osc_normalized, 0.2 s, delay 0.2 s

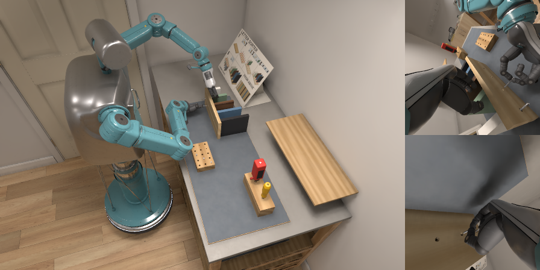R 497 107 74, 99 9 -11, -14 70 -70, 0, tips 18 37 105, 19 52 107, 7 44 67. L 556 103 162, 31 0 -95, 2 100 0, 36, tips 15 -22 124, 21 -72 125, 4 -73 125. Base. Camera 198 -1000 1219, 16 61 -78, 97 -26 0

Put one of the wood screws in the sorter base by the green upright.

[0.023, 0.002, -0.001, 0.000, 0.000, 0.000, 1.00, 0.000, 0.000, 0.000, 0.000, 0.000, 0.000, 0.000, 0.000, 0.000, 0.000, 0.000, 0.000, 0.000, 0.000, 0.000, 0.25, 0.000, 0.000, 0.000, 0.000, 0.000, 0.000, 0.000, 0.000, 0.000, 0.000, 0.000, 0.000]
